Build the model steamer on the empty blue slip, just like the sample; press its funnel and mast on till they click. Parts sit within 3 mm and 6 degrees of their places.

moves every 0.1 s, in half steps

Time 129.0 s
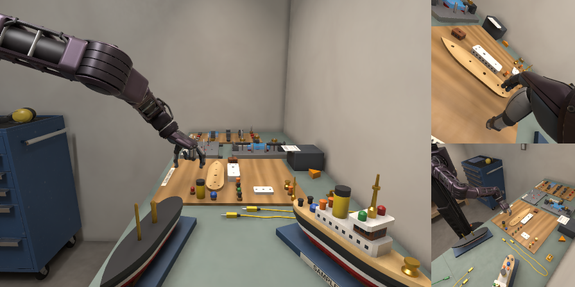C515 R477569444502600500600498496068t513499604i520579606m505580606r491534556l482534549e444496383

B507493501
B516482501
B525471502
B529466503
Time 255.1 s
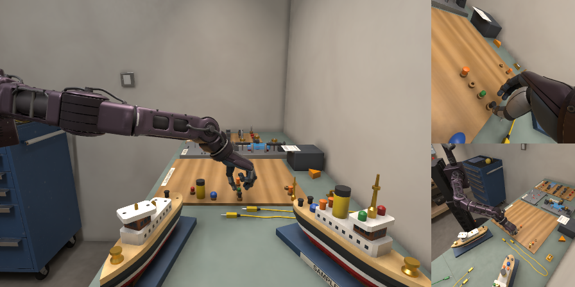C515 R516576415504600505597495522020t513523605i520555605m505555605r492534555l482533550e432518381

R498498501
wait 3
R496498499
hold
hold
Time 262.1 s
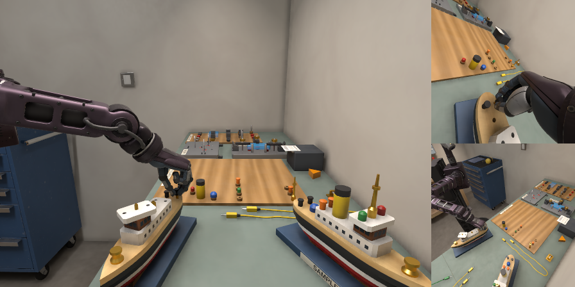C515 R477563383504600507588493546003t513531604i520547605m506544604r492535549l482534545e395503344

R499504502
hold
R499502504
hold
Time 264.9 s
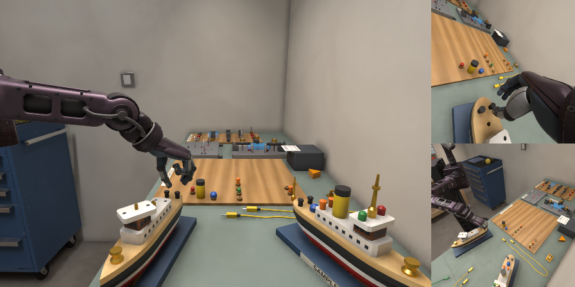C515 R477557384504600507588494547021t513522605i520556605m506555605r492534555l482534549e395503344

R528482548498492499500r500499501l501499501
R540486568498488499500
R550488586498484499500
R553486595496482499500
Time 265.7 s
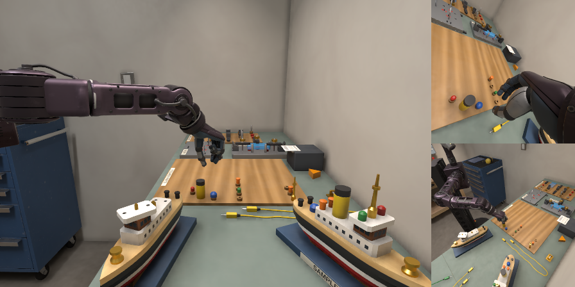C515 R496557414503600504576495564020t513522605i520556605m506555605r492534555l483533550e419508361

R518578537499490498500
R508584515499494498500
R501576504
R498558499
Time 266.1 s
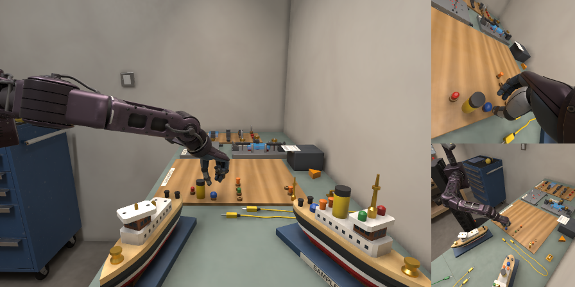C515 R498573418504600504574495567020t513522605i520556605m506555605r492534555l483533550e424511367

R498536501
hold
R498502501
R498498501500498500500
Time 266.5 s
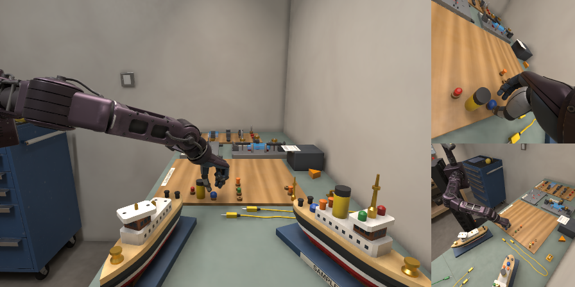C515 R498576417504600504574495567020t513522605i520556605m506555605r492534555l483533550e425512368

hold
hold
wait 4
R496498501
hold
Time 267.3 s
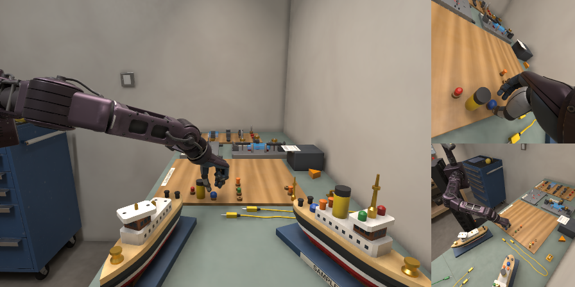C515 R498576417504600504573495568020t513522605i520556605m506555605r492534555l483533550e425512368

hold
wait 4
Rt500496500i499504500m500505500
hold
hold
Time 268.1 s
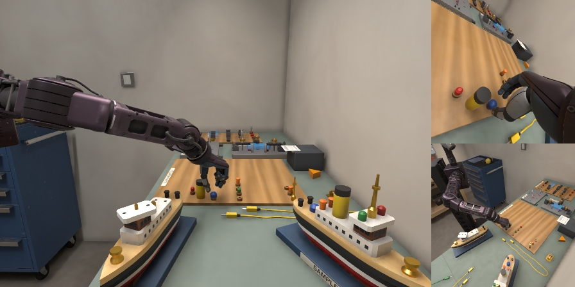C515 R497576417504600504573495568028t513519605i520560605m506560605r492534555l483533550e425512368

hold
R498506501
R499518502
R499528502
R499528504
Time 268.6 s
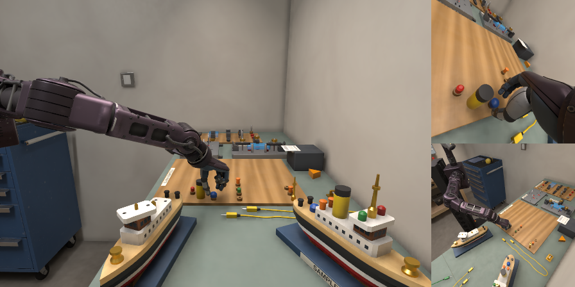C515 R498580417503600504573495568029t513519605i519560605m506560605r492534555l483533550e426513369

R498520501
hold
R498502501
hold
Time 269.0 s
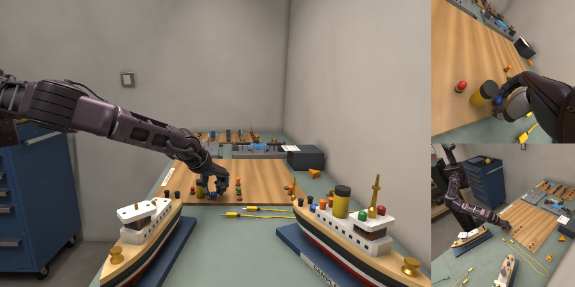C515 R498582417504600504573495568029t513519605i519560605m506560605r492534555l483533550e426513370

hold
Rt500506500i500495500m500496500
hold
Rt500506500i500495500m500495500
Rt500505500i500495500m500495500
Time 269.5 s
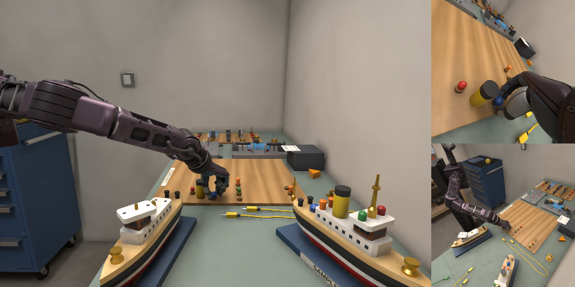C515 R498582417504600504573495568019t513524605i519555605m506556605r492534555l483533550e426513370

Rt500505500i500495500m500495500
R498498501t500500499i501500500m500495500
Rt500500499m500495500
Rm500495500
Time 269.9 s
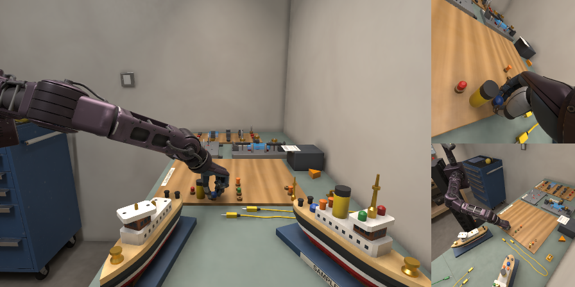C515 R498582417504600504573495568016t513524605i520554606m506551605r492534555l483533550e426513370

Rt500507499i499496499m500499499
Rt501510498i499494499r500500498l500500498
R498492501t500507499i499496499
R498478501r500500497l500500498
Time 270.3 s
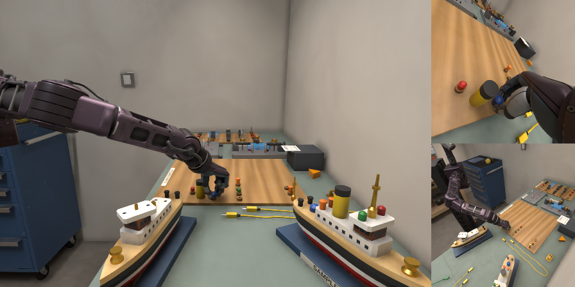C515 R498582417504600504573495568014t512526604i520554606m506551605r492533554l482533548e426513370

R498464501t501506499i499496499m499497499l500500498
R498456501t501507498r500500498
R496442501500502500500i500495499r500500498l500500498
R491422495500504500500l500501498
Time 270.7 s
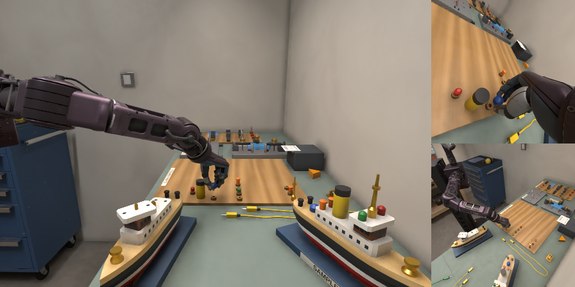C515 R498574417504600504573495568013t512526604i520554606m505550605r492533551l482533546e424511368

R483414478498512499500t501507498r499501498
R470418460500524500500i499494498e460476453
R460440446500532500500t501508498e446478444
R454466438500536500500r500501499l500501499
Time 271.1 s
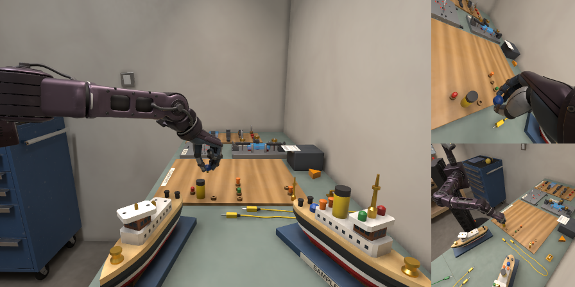C515 R493558410504600503582495556012t512527604i521553605m505550605r491534550l482534545e417507359

R453488434500536500500t502509498i498494498m500498499r500501498
R451496431500538500500l500501499
R451498433500538500500l500500499
R452498436500538500500i499493498r500501499
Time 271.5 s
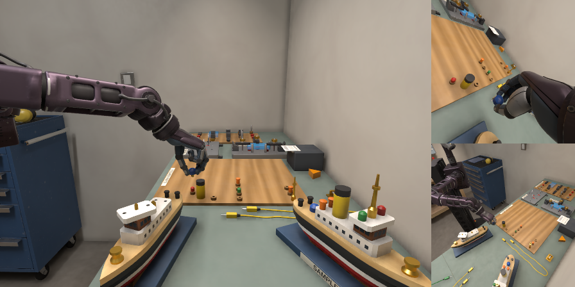C515 R483557396506600502594494533012t512527604i520554605m505550605r491535548l482535544e405501350

R454498436502538501500
R453498434501538502500e444492471
R455498439499536502500
R463500449499530502500
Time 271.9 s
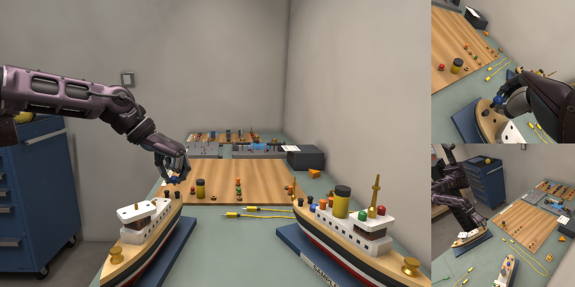C515 R474556383505600501600495508012t512527604i520554605m505550605r492536547l482535543e393499344

R475508465500522500500
R485520481500514500500
R493522494500508500500
hold
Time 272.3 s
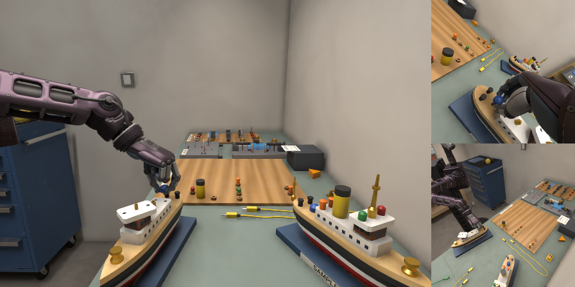C515 R470559377506600501600494496012t512527604i520554605m505550605r492536547l482535543e390499342

hold
R499500504
hold
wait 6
R501500502
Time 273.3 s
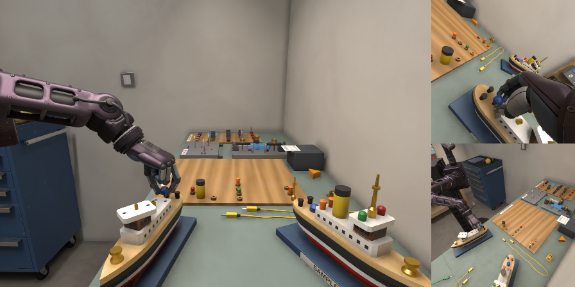C515 R471560377506600501600494496012t512527604i520554605m505550605r492536547l482535543e390499342

hold
hold
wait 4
R500508500502500501500
R501518498504500499500
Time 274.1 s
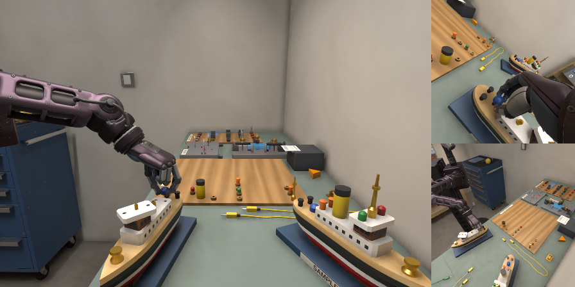C515 R471560377505600501600495496012t512527604i520554605m505550605r492536547l482535543e390499342

R502518499504500499500
R502510501
R502504501
R502504501
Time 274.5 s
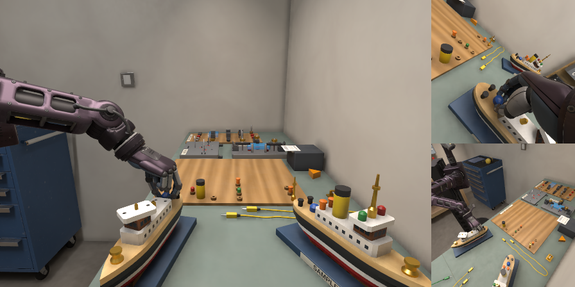C515 R471563377506600503600494496012t512527604i520554605m505550605r492536547l482535543e390500342

R502504501
R501504502
R499504502
hold
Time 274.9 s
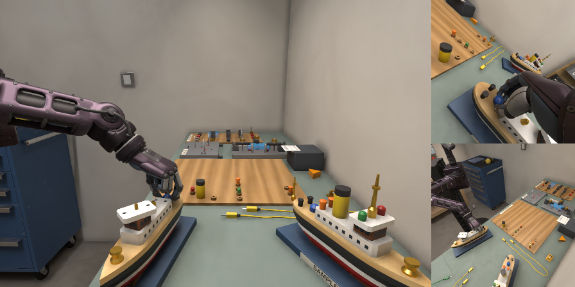C515 R472564376506600503600494496012t512527605i520553605m505550605r492536547l482535543e391501342

R499502504
hold
hold
hold
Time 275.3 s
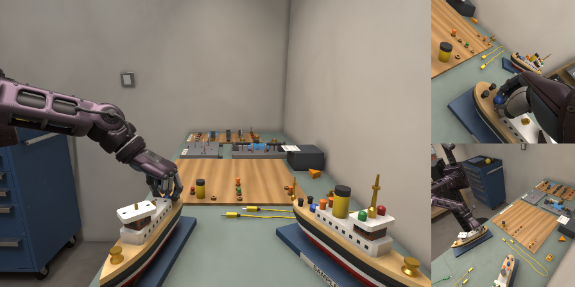C515 R472564377506600503600494496012t512527605i520553605m505550605r492536547l482535543e391501342

hold
hold
hold
R499502502
R499504502
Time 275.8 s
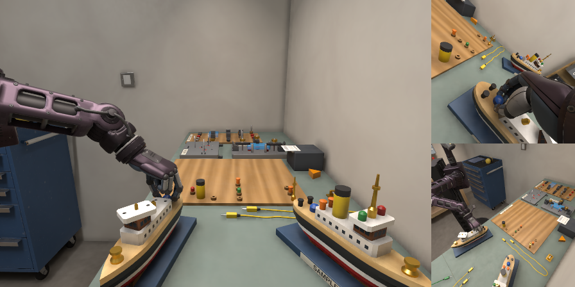C515 R472565376506600503600494496012t512527605i520553605m505550604r492536547l482535543e391501342

R499504504
hold
hold
hold
hold
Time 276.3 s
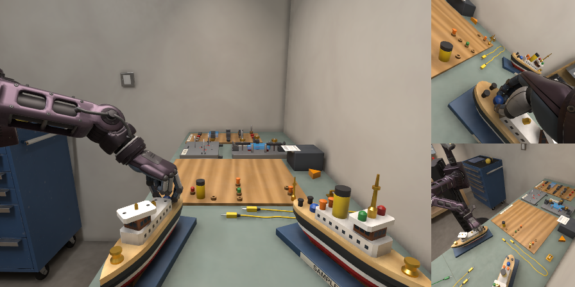C515 R472565377506600503600494496012t512527604i520553605m505550605r492536547l482535543e391501342

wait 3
Rt501504499i499496499m500499500
Rt501500500i500499500m500499500
Rt500498500i500502500m500502500
Rt500496500i500504500m500504500
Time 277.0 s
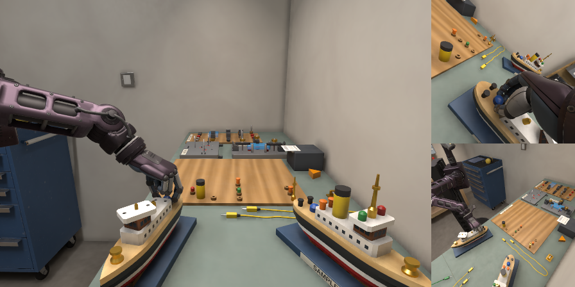C515 R472565377506600503600494496014t512526604i521555606m505551605r492536547l482535543e391501342

Rt500492500i500507500m500508500r500500501l500500501
Rt501491500m500508500r500499504l500500503
R499500502t501492500i500502499m500505500r500499503l500499503
Rt501493500r500499505l501498505
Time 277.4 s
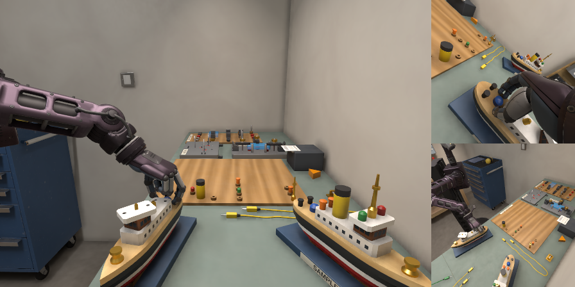C515 R472565377506600503600494496028t513519604i521560605m505559605r492535551l481534546e391501342

R499492502i499498500r500499504l501498503
R499474502r500499504
R499460502t500501500r500500502l500500501
R499458504t500503500l500500501
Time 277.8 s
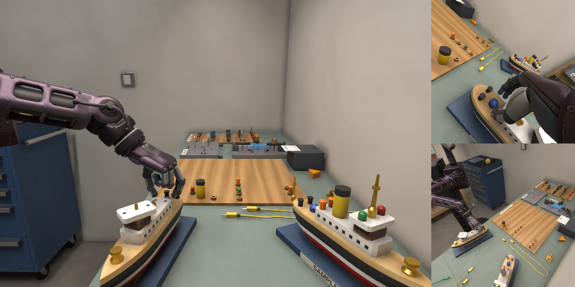C515 R472560376506600503600494496030t513516604i520559606m505559605r492534555l482533549e390499342

R496464505500494500500r500500501
R493468508498486499500l500500501
R488470511498478501500t500501501e488488499
R485472514498472501500e488490499
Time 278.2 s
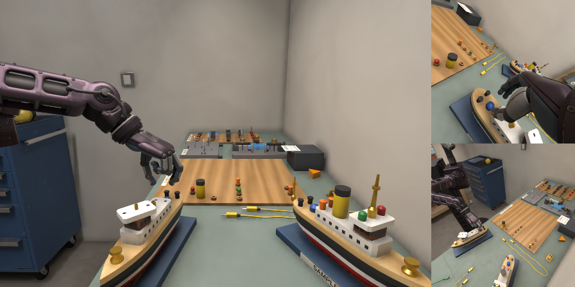C515 R470554378505600502600495507028t513519605i520559606m505559605r492534556l482533550e388496342

R485472514499468502500t500501500e488488499
R485472516499466502500e487494496
R485472516498466501500e488498497
R483472516498466499500
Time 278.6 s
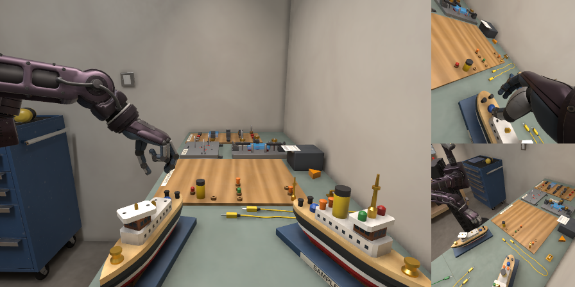C515 R467548380504600502595496530027t513520604i520559606m505559605r492534556l482533550e385494341

R483472516498466501500
R482472518498466501500
R484474518498466501500
R485472516498466501500
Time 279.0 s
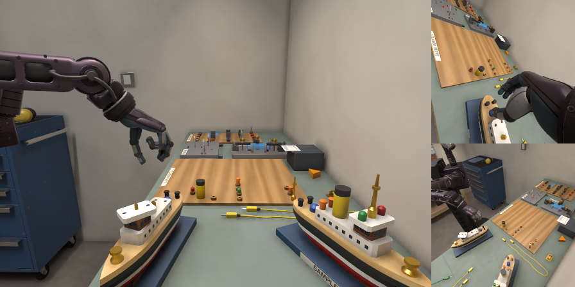C515 R464543383503600502586497551027t513520604i520559606m505559605r492534556l482533550e383496341

R487476515498472501500
R490482512499478502500
R493490508499486502500
R496494505
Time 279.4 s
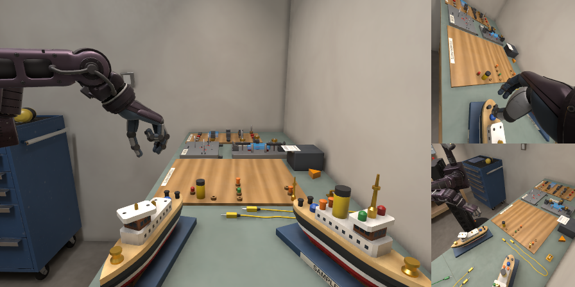C515 R462539385501600501578498562027t513520604i520559606m505559605r492534556l482533550e384498341

hold
hold
hold
B497497500
B488490500
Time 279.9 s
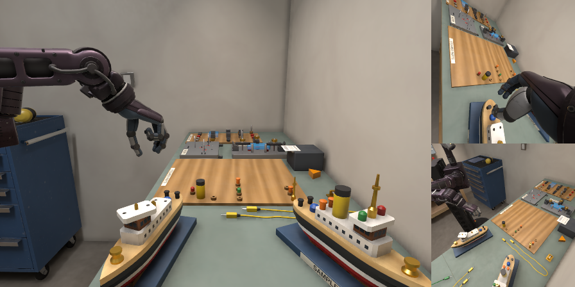C515 R462539385501600501578498562027t513520604i520559606m505559605r492534556l482533550e384498340

B477480500
B467471500
B461465500
B460464500
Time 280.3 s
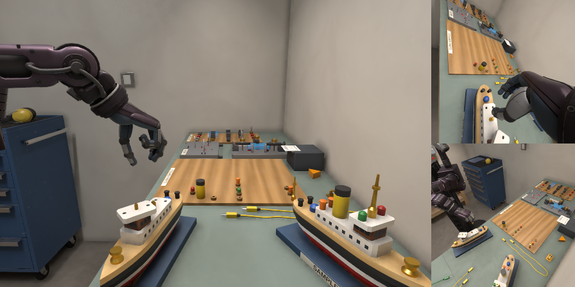C515 R463539367501600501578498562027t513520604i520559606m505559605r492534556l482533550e386498323

B463467499
B471474499
B482484500
hold
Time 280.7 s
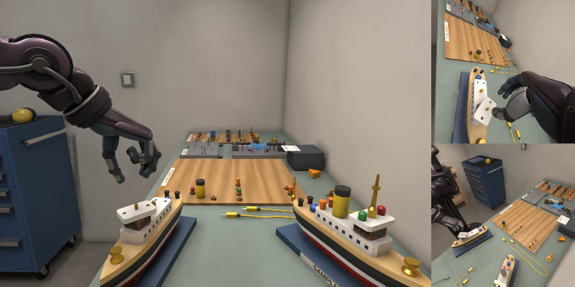C515 R465539348501600502578498562027t513520604i520559606m505559605r492534556l482533550e387497305

hold
hold
hold
hold
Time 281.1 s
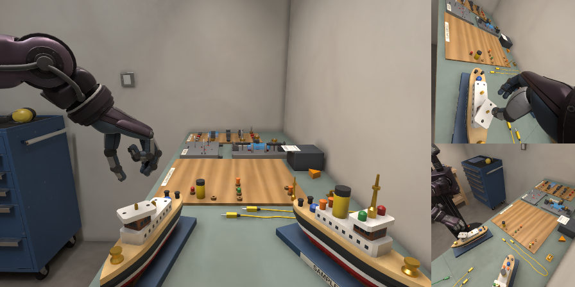C515 R464539351501600501578498562027t513520604i520559606m505559605r492534556l482533550e387497306

hold
hold
hold
R499516502
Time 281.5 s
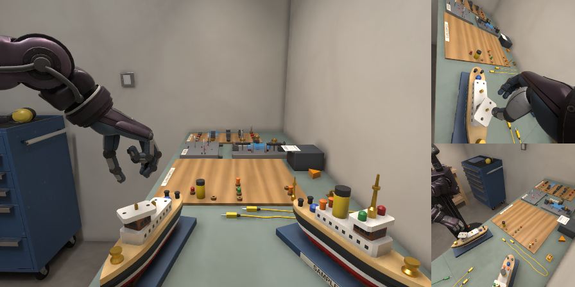C515 R465539350501600501578498562027t513520604i520559606m505559605r492534556l482533550e387498306

R501532498
R501536498
R500532500
R499520502
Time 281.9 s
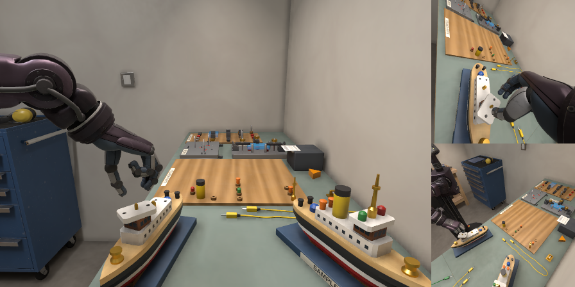C515 R465546349501600501578498562027t513520604i520559606m505559605r492534556l482533550e387499305

hold
hold
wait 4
Rt500488500i500512500m500512500
Rt500479500i500521500m500521500
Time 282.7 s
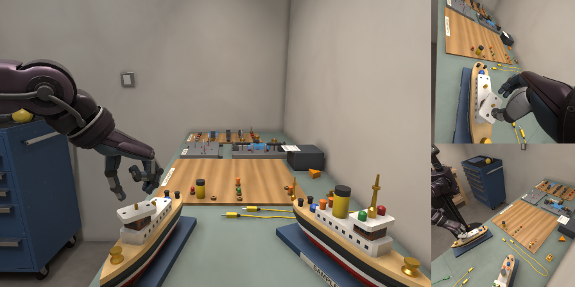C515 R465547349501600501578498562038t513514605i520565606m505565605r492534556l482533550e387500305

hold
hold
hold
hold
R499506502
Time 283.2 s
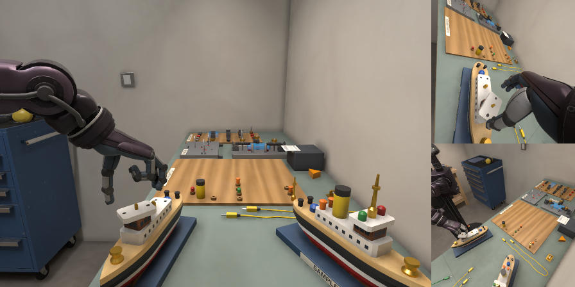C515 R465547349501600501578498562068t513499604i520580606m505580605r492534556l482533550e387500305

R499518502
R499526502
R499528502
R498526501
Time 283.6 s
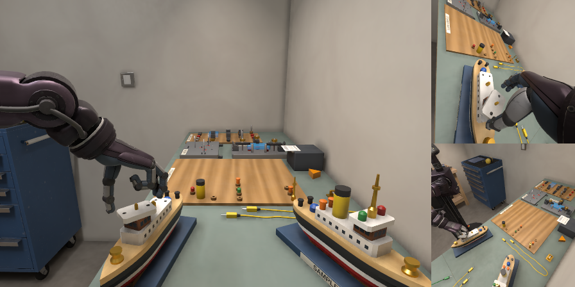C515 R465551349501600501578498562069t513498604i520580606m505580605r492534556l482533550e387501305

R497522503
R499516504
hold
hold
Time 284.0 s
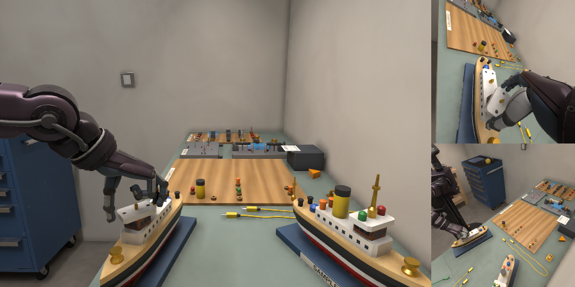C515 R465555349501600501578498562069t513498604i520580606m505580605r492534556l482533550e387501305

hold
Rt500506500i500496499m500495500
Ri500496499
Rt500506500i500495500m500495500
Rt499506500i500493500m500495500
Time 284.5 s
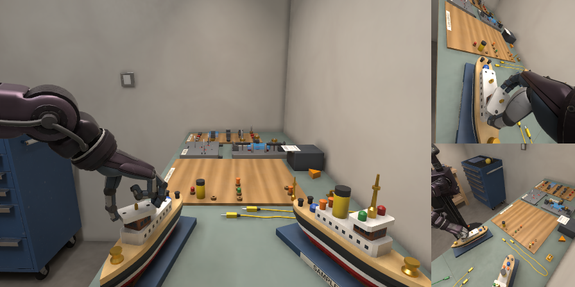C515 R465555349501600501578498562058t513504604i520575605m505575605r492534556l482533550e387501305

Rt499506500i500493500m500495500
Rt500501500i500499500m500495500
Rt500505500i500498500m500499500
Rt501510500i500496500m500497500r500500498l501500498
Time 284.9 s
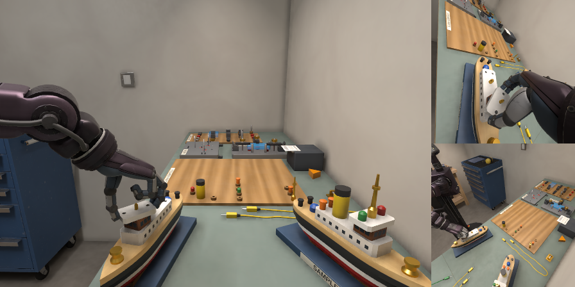C515 R465555349501600501578498562055t513505604i520573605m505573605r492534556l482533550e387501305

Rt501511500
Rt501511500i500494500m500495500r500500497
Rl501500498
R499500502500508500500r500500498
R499500502500516500500r500500498l500500498
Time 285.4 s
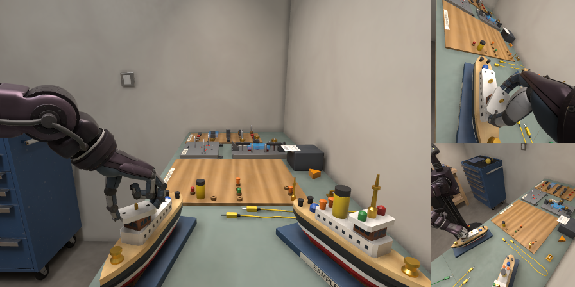C515 R465555349501600501580498560054t513506604i520573605m505573605r492534552l483533547e387501305

R499500504500524500500
R499500504500530500500i499494500r500500498l500500498
R499500502500534500500
R499498502500534500500r500500498l500501498
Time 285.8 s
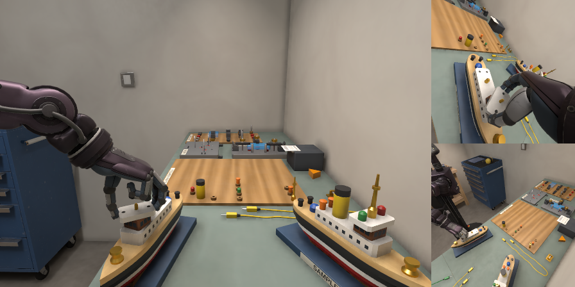C515 R465555349501600501591498542054t513506605i520573605m505573605r492534550l482533545e387496306

R499498504500534500500
R499500504500534500500
R499500502500536500500r500501499l500501499e506502502
R499500502500536500500
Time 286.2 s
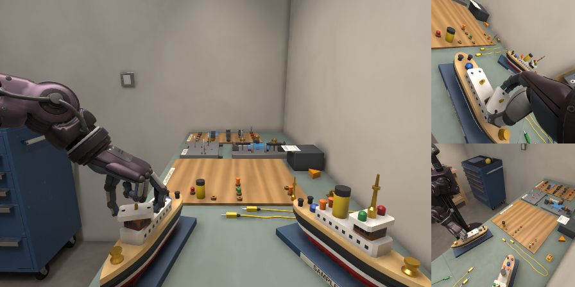C515 R465555349502600500598498519054t514506605i520573605m505573605r492534549l482534543e387493307

R499500504500534500500
R499500502500534500500
R499500502500536500500t499510499m500495499r499501499
R499500502500536500500
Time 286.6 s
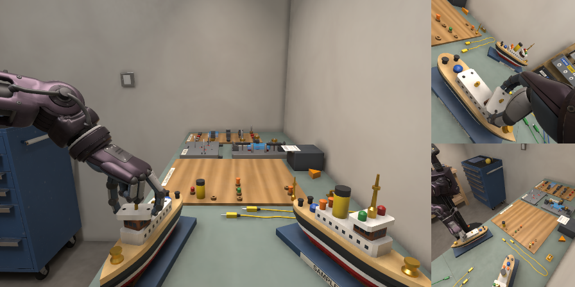C515 R465555349502600500600498495054t513506604i520573605m505573605r492535548l482535543e389494307

R499500504500534500500
R499498502498534499500
R499498502498534499500
R499500504500532500500
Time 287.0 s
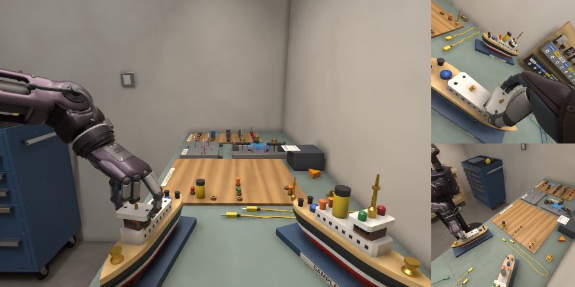C515 R465555349502600499596498472054t513506604i520572605m505573605r491535547l482535543e393495308

R499500502500526500500
R499500502500518500500
R498498501500510500500
hold
